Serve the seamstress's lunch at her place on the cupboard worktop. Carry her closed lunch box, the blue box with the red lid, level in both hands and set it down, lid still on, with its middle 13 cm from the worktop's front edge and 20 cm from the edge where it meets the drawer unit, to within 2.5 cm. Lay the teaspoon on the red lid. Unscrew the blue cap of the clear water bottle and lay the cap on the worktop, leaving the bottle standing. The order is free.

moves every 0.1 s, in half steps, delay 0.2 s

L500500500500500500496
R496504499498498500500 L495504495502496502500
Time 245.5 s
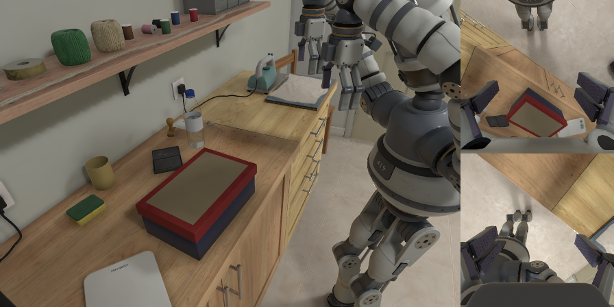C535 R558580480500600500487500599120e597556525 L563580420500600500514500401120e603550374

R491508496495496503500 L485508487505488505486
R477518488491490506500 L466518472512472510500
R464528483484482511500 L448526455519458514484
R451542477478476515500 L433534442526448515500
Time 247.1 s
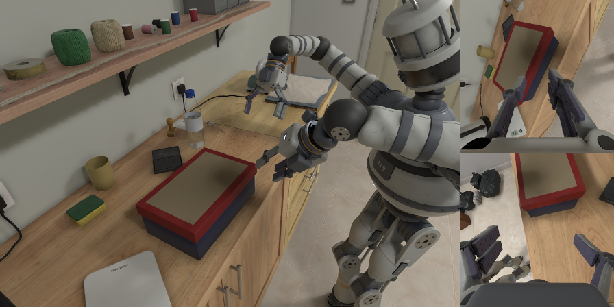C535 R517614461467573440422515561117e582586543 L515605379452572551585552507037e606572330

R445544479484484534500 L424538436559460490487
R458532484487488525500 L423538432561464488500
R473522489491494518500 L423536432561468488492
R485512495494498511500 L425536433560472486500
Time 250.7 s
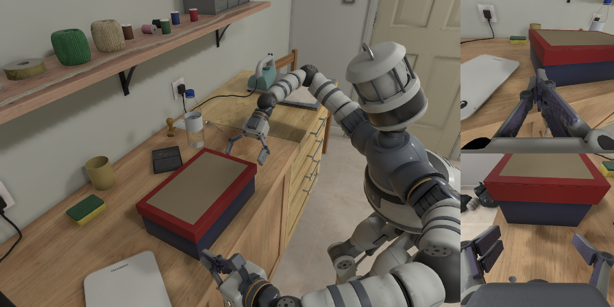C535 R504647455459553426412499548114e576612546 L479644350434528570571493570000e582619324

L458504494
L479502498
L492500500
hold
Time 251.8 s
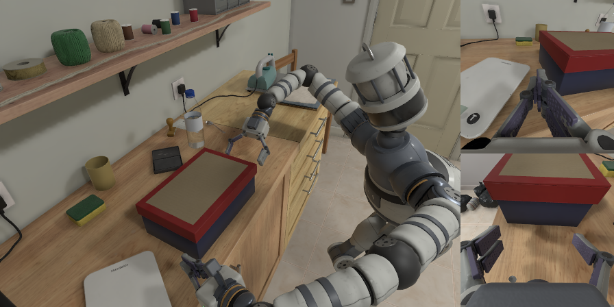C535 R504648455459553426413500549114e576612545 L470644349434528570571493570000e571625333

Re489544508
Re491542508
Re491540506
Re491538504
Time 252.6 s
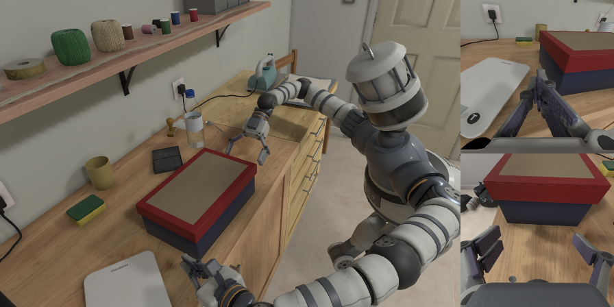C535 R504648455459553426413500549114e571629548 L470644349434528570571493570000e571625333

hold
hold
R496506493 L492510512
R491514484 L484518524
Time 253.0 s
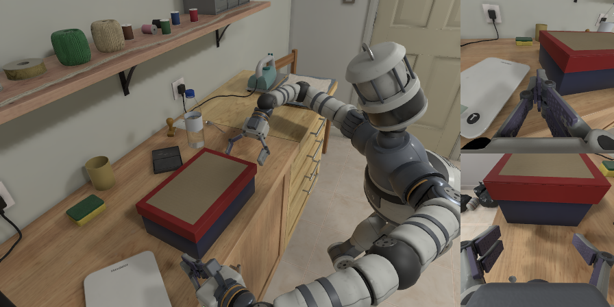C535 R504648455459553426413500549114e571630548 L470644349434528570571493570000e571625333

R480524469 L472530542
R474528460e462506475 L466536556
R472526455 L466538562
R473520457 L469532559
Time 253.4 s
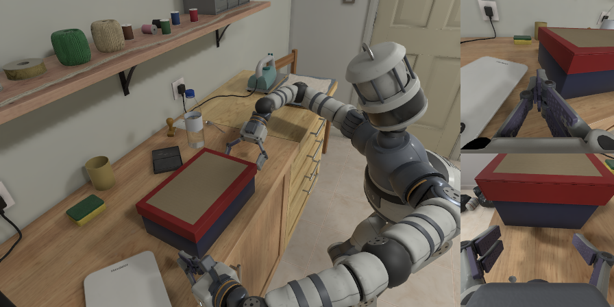C535 R501652449459553426413500549114e566630545 L465650356434528570571493570000e567628337

R479510466 L480520551
R485506475 L492514542
R491500484 L501506526
R494500489 L505502515
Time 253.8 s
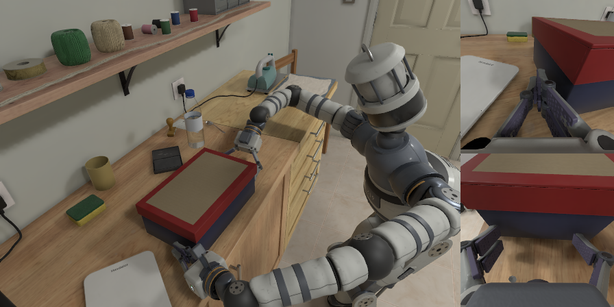C535 R497654442459553426412500548114e561630540 L460654366434528570571493570000e564630341

R494498493 L506500511
hold
L504500509
hold
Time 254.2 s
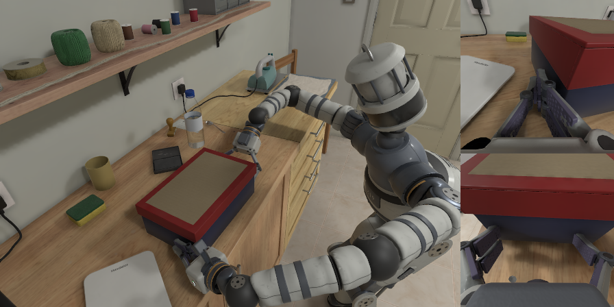C535 R496654441459553426412500548115e559630538 L461655368433528569570494571000e566628339

hold
R497492495 L507492513
R497482496 L510482518
R503466504 L516468527
R509460514500500500500 L522460536
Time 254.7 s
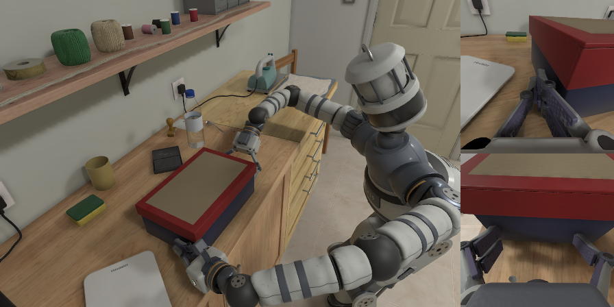C535 R496653441459553426412500548116e559629538 L461653369432528568570494572000e566626339

R521464534500498500500 L531462555502504500500
R531476551 L543472573502502500500
R539488563 L552484585
R542494567500498502500 L557492589
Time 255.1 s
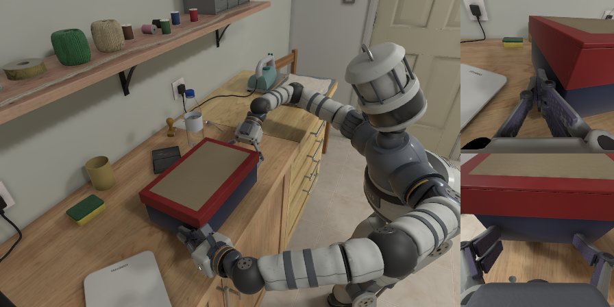C535 R500646449460553425412500547116e565629544 L466647376431528567568494573000e572618335

R543500571 L559498590500506500500
R543500571 L559498590
R543500571502498500500 L557496591502506500500
R543502571 L557498592502506500500
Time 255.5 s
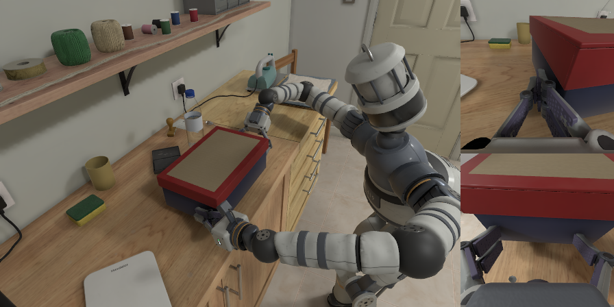C535 R508646463460552425411500547115e576631551 L475646390430528566567494574000e577614331

R542502569 L557498591502504500500
R542502569500498500500 L557498591
R543502571 L559498592
R543502571e564514512 L557498592502506500500
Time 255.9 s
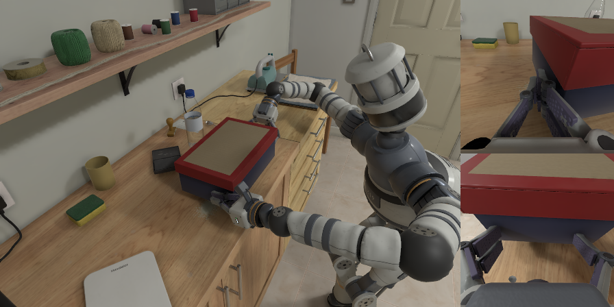C535 R518645481461552424411499545115e595637559 L486646407429528564566494575000e579614329

R542502567502498500500e559512509 L557500589
R539506563e554512505 L553502583
R533518551502498498500e545514501 L545516572502506500500
R524526536e539510502 L536522558
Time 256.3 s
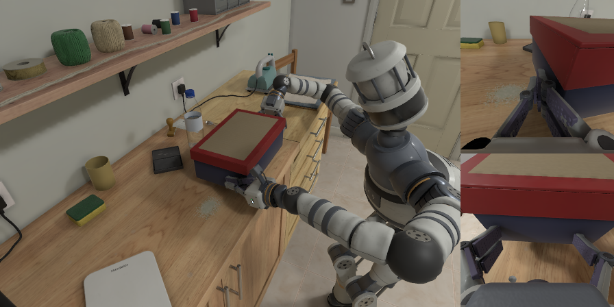C535 R527646497462552424410499544115e608641561 L496647423428528564565494576000e575617331

R516534519e528506498 L527530542
R507534507 L518530529
R504528499 L513526522
R501522496 L510520518
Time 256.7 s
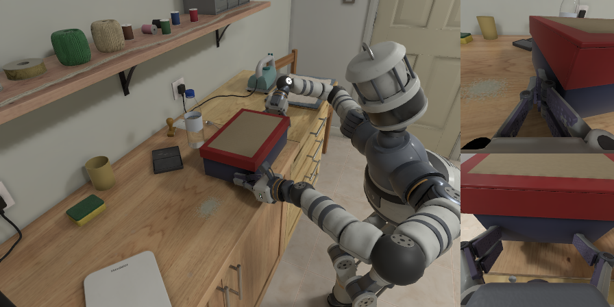C535 R531652504463553424410500544115e615643561 L501652429428528564565494576000e571623333

R501514494
hold
L507502513
hold
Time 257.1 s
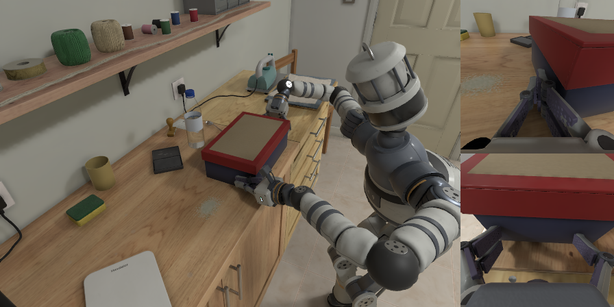C535 R532654504462553424410499544115e617643561 L501655430428528564565494576000e571626333

hold
R500500500500498498504 L501502504
R505500513 L498500490500504500500
R513494532 L497492466
R522488549 L498482441
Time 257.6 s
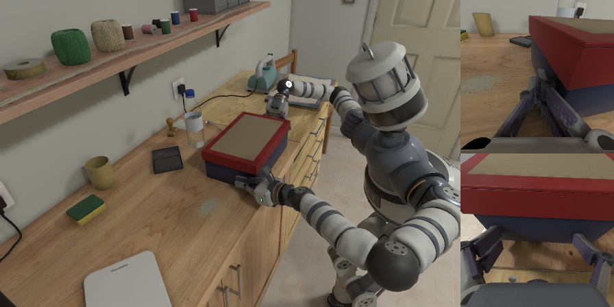C535 R532654505463553424410499543114e617643561 L501655430430528565567493574000e571626332

R526484548 L503480442
R522486538 L503484456
R511492522 L502492479
R504498509
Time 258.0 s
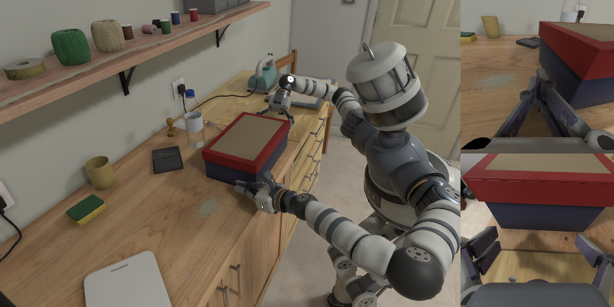C535 R536652514463553424410500543120e621644560 L501651419430527566567493574000e578623326

hold
L500500500
hold
R500494500 L500492498
R500478500500500502500e500486500 L500476500e504482501
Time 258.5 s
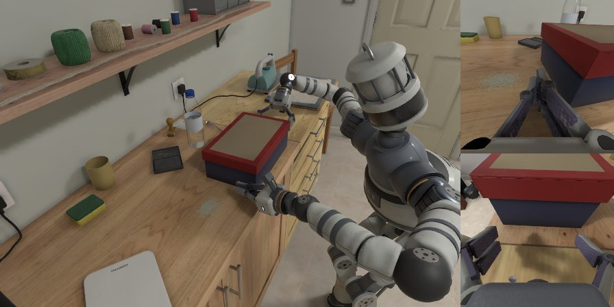C535 R537652516463553424410500543120e621644560 L501651418430527566567494574000e579622326

R502458500499500504500e500474502 L502456500500498502500e507468503
R502446500e498466502 L502442502e509456504
R502456500e498466502 L502452500498500502500e509458504
R502464500e501466504 L500462500e509464502
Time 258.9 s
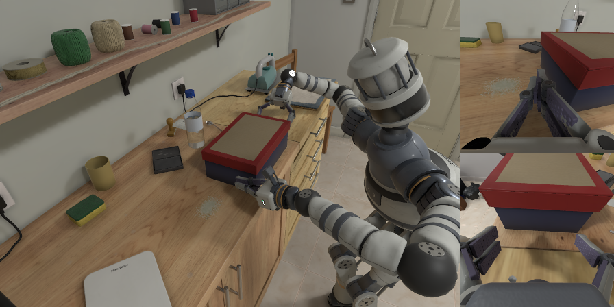C535 R537644515462552423410498543120e621640560 L502643418429526565566494575000e580616326

R502466500500500502500e502468502 L500466500e509468504
R500464500e503466504 L502462500500500502500e509466506
R500462502e501460504 L502460500e514460507
R500460502e501452504 L500460500e515456511
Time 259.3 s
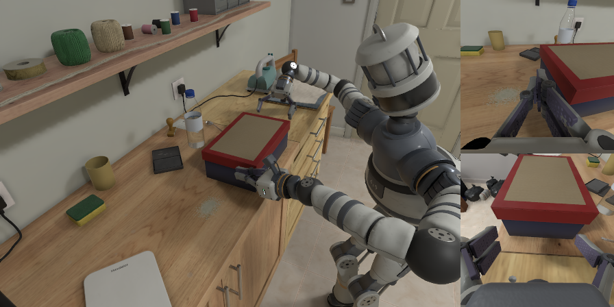C535 R537636515462552423410497543120e621633561 L502634418429526565567496575000e582609327

R500466500502500498500e501452506 L498470500500500498500e515462515
R496486499501500496500e503454505 L496494499501500494500e513478516
R494502499501500496500 L496512499501500494500
L498520498
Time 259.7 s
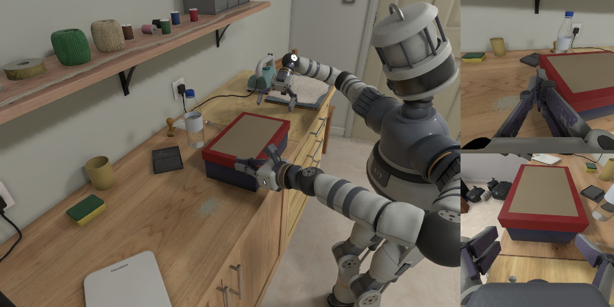C535 R537629516463552423410498543120e621626562 L502628418429526565567495574000e584602329

hold
R502494500
hold
R500498500500500500497
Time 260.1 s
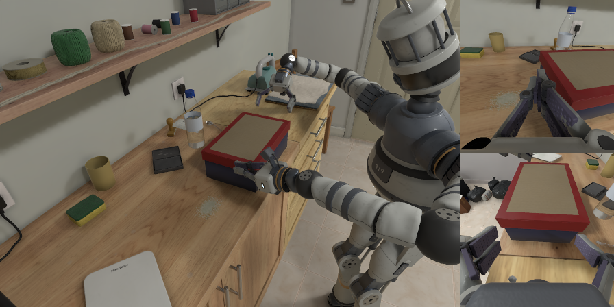C535 R537631515464553423410500543120e621623562 L501631418430528565566493574000e585602330

R493498504504500501500 L502494500494502501500
R487500505511498504487 L508486498485504505510
R473500507525492511500 L516476497467508511508
R456502513536486515475 L523468493450514514512
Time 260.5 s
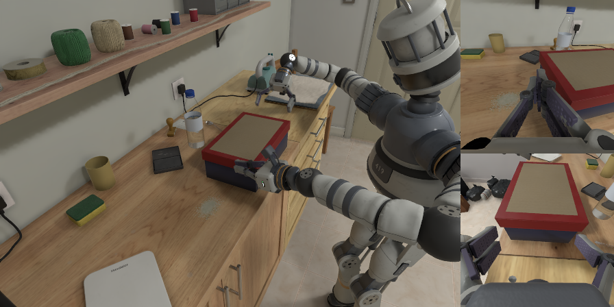C535 R535631516464555425409497542120e620622562 L502629418430530565568498574000e586598331

R440504516547482519500 L527460491438520517500
R435506519553480518488 L528458486434522517518
R433504520557476517500 L527456484434524517500
R433504520556474515486 L529456484434528515514
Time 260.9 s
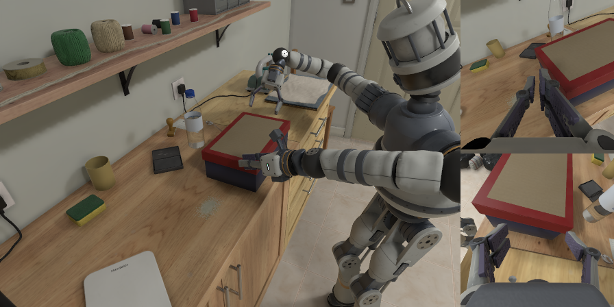C535 R525632519465571440406476526085e608615561 L507623417434546559574532559010e594570343

R438504519551476512500 L525458485439528510500
R450504516542480508500 L522466489451526508500e546448589
R458502513536482505500 L521474494458524504500e526480529
R454502513538478505488 L523472491456528505505e516496487
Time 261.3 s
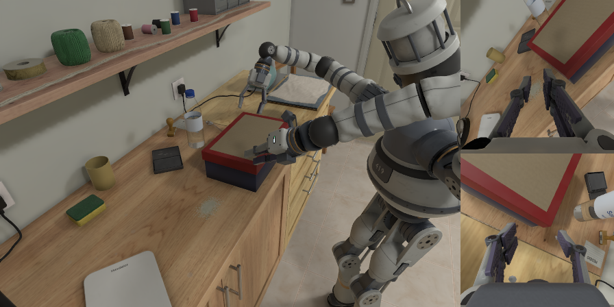C535 R512633523468586461407464499071e594606556 L512614414439562550578557525024e606551365

R444504517546472503500 L524464487450534506500e511502473
R435504519551468502487 L527458484444540507506e508502480
R433504520553466498500 L527458484442544504500e503500493
R431506522552466494487 L527456484443550501505e496500503
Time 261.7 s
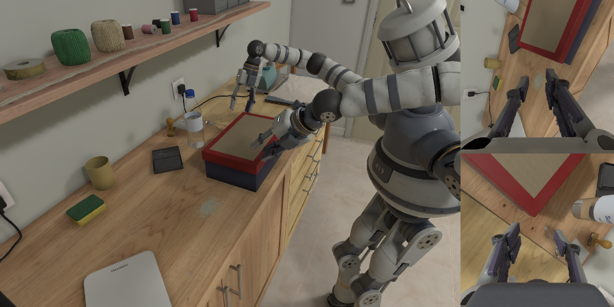C535 R501634526472594482410468471048e581599548 L518608411447575539577562486035e609551362

R429504522551464492500 L530454486444554497500e486506501
R433520522549466490492 L530458486446558495506e468518492
R439538520541470490500 L527458482445560493500e461520500
R451554518529480492500 L525458481449562490505
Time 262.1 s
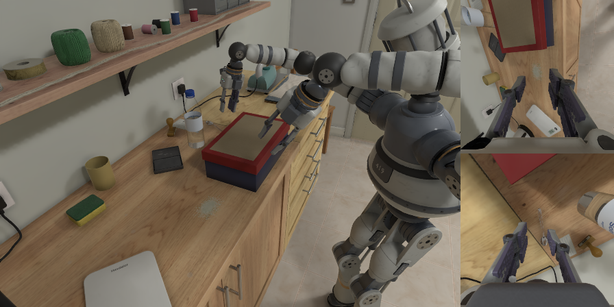C535 R488636530479597509420489441028e565595530 L524599408459588524563547438047e606552362

R466566515518490496500 L521462482454562487500
R482562512 L513472483462554485500
R489552508 L503486483473540487500
R493532506 L498496488486524491500
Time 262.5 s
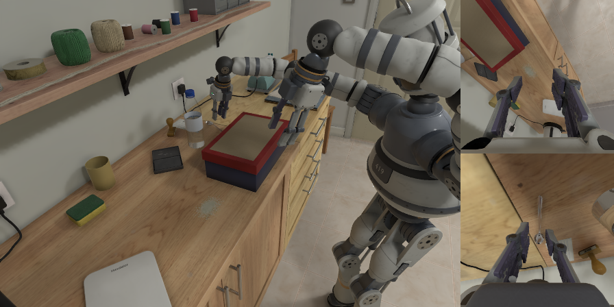C535 R480648533482596520426501433029e558600521 L527591403472596508534518408052e600554366

R496514503
L500502498498504498503
L500500502498502500503
L500500502500500500503
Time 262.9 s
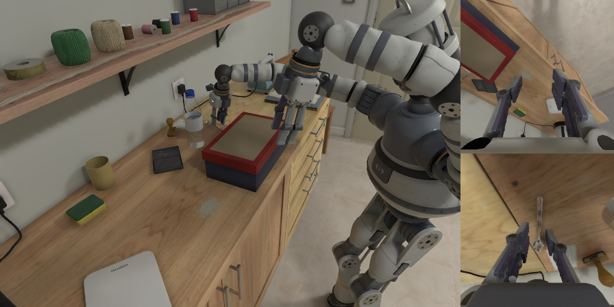C535 R480652533482596521426500433029e557602521 L527590402477597505524510404052e597555369

L500500500500500500503
L500500500500500500503
L500500500
hold
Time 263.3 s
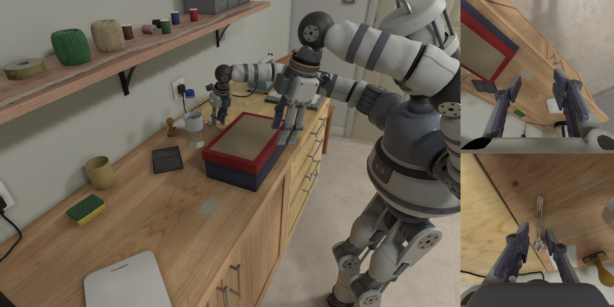C535 R480652534482596521426500433029e557602521 L527590402476597504524510403055e597555369

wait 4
R500502500
R498506498500498500500
R498510498
R498512498500496500500
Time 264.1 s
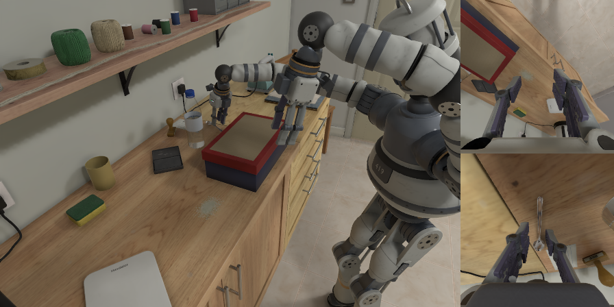C535 R479652533482596521426500433029e557602521 L527590402476597504524510403055e597555369

R498512498
R498512500
R500512500
R500512500
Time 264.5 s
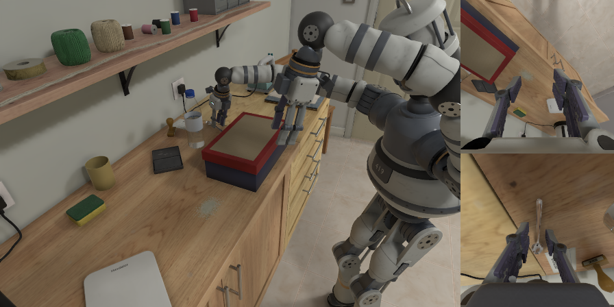C535 R479655533481596520427500432029e557603521 L527590402476597504524510403055e597555369

R500512500
R500512500
R500512500
R500500500
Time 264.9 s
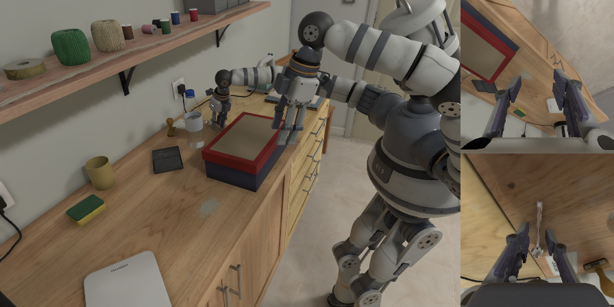C535 R479657533481596520427500432028e557604522 L527590402476597504524510403055e597555369

hold
hold
hold
hold
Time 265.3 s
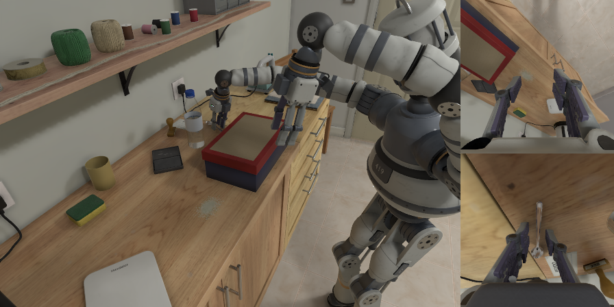C535 R479657533482596520427501432028e557604522 L527590402477597504524510403055e597555369

hold
R500500500500500500472
R500498500
hold
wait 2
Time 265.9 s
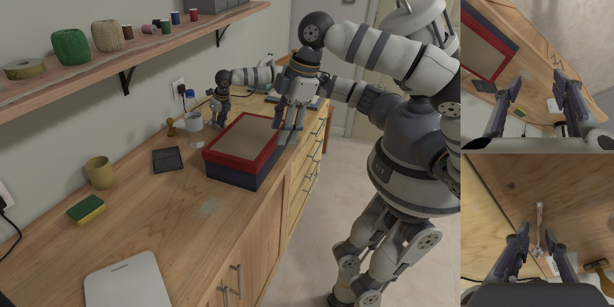C535 R479657533481596520427500432019e557604522 L527590402476597504524510403055e597555369

hold
hold
hold
hold
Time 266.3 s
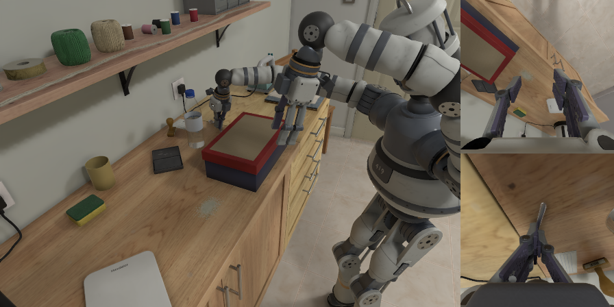C535 R479656533481596520427500432000e557604522 L527590402476597504524510403055e597555369

R498492500500500502510
R498480502500500500522
R500470502
R502472500
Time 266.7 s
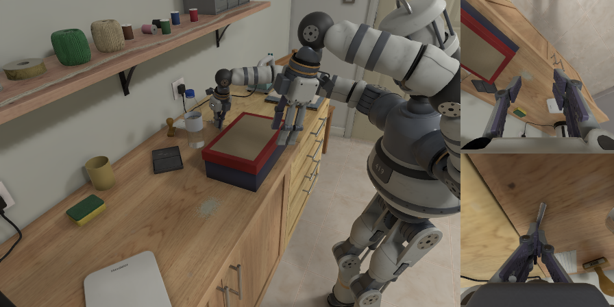C535 R479655533481596520427500432000e557603521 L527590402477597504524510403055e597555369

R502482500
hold
hold
hold
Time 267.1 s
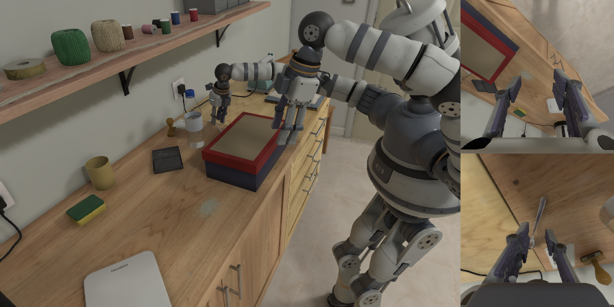C535 R479651533481596520427500432028e557601520 L527590402476597504524510403055e597555369

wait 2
R497506505500506502500
R498512509500514502500
R496520513502518502500
R496524513502518502500
R498526509502514502500
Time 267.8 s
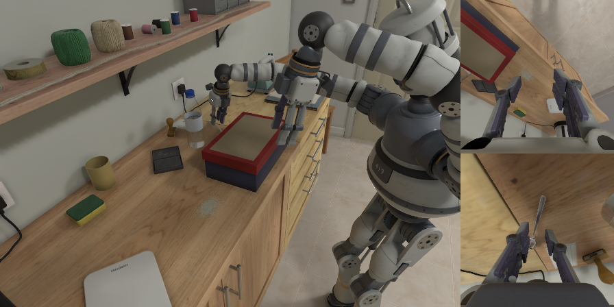C535 R479652534482596521423500436028e556602519 L527590402476597504524510403055e597555369

R501520504
R500512500
hold
R500502500
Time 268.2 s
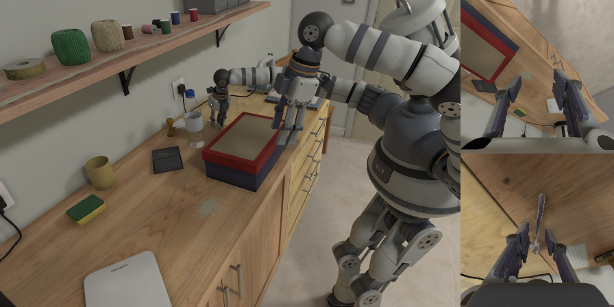C535 R479657536483596524418500442028e556604519 L527590402476597504524510403055e597555369

R500502500498500500472
hold
hold
hold
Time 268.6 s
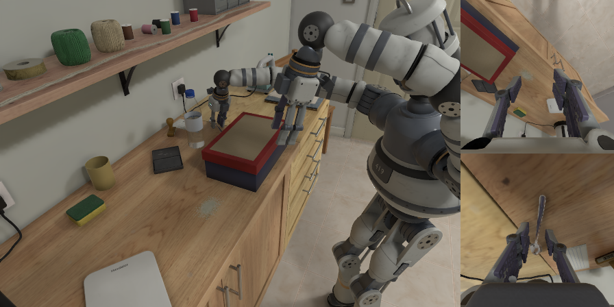C535 R479657536483596524418499442028e556604519 L527590402476597504524510403055e597555369

R500502500500500500500
hold
hold
hold
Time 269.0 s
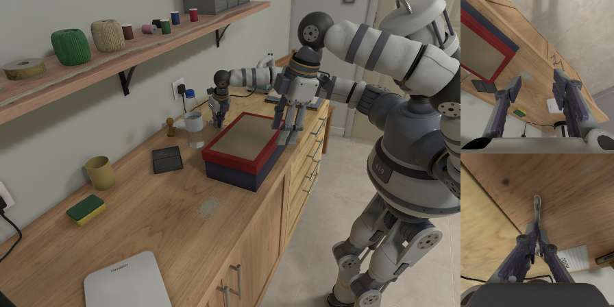C535 R479657536483596524418500442005e556604519 L527590402477597504524510403055e597555369

hold
R502482498
R507464493
R509438482
R510422469500504500500
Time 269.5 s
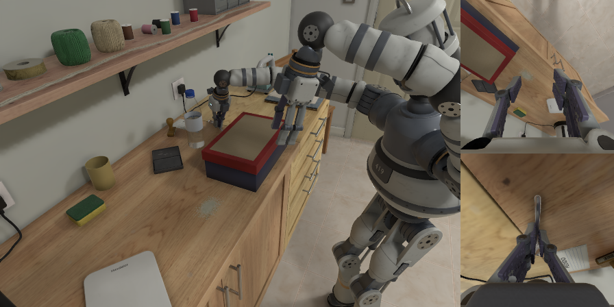C535 R479656536483596524418500442005e556604519 L527590402477597504524510403055e597555369

R507414442500508498500
R505418415500512498500
R508422396502514498500
R515428393500514500500e492468442
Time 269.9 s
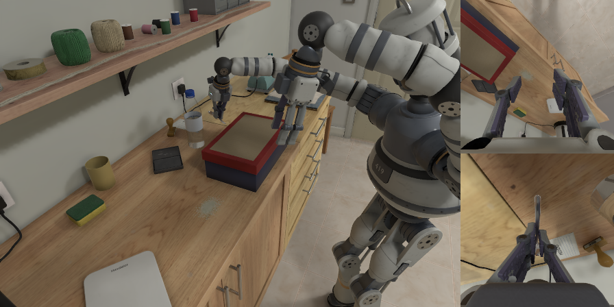C535 R480639527484596524416499445005e556594513 L527590402477597504524510403055e597555369

R523434393500516500500e498470447
R530438394500516500500
R533448391500518498500
R537456391498518498500
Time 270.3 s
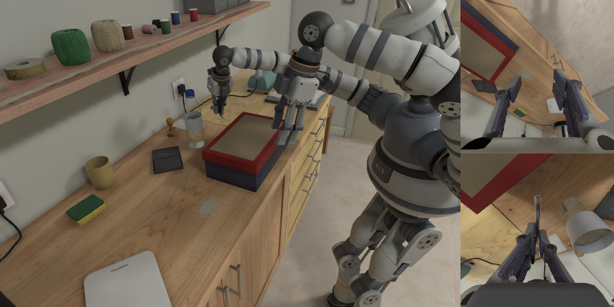C535 R484624506486595526411499455005e556587502 L527590402476597504524510403055e597555369

R550474394498518498500
R564492403500516500500e520462500
R583510414500516498500e532452518
R595522424497514496500e533452522
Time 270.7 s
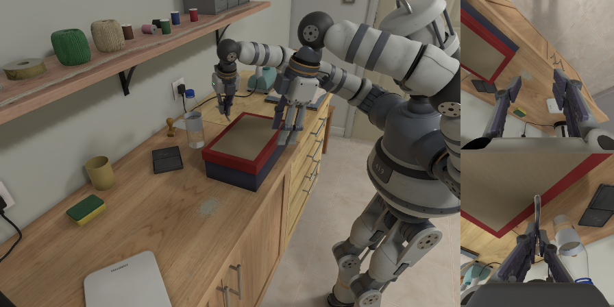C535 R493617484489595528406499466005e558580496 L527590402477597504524510403055e597555369

R582536441497512496500e520474520
R557544460497508496500
R529546480497506496500
R511540492
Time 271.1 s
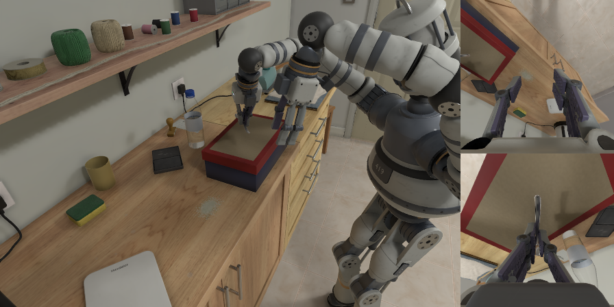C535 R509621470491595529403499474005e563573500 L527590402476597504524510403055e597555369

R502522498
R500508500
hold
hold
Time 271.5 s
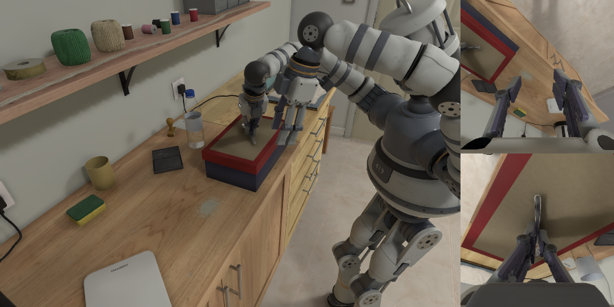C535 R511628469493596529403500476005e562575501 L527590402477597504524510403055e597555369

R500500500
R500500500500500500522
hold
hold
hold
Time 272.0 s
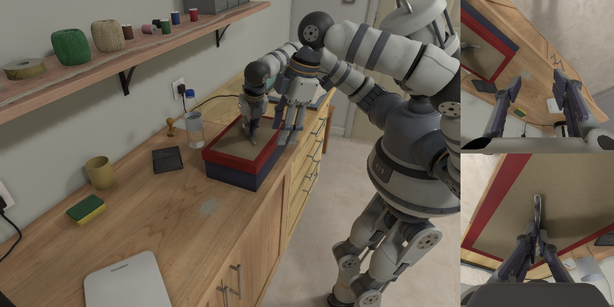C535 R511628469493596528403500476005e562575501 L527590402476597504524510403055e597555369

hold
hold
R502490498
R502474498
